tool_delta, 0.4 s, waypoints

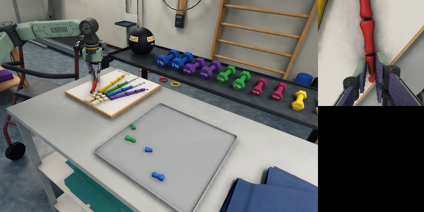R -299 472 950, 0 100 0, -100 0 -2, 12. Base. Camera 511, 3 55 83, 100 -5 0

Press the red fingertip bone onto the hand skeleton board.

R500500500500500500510 B500500500
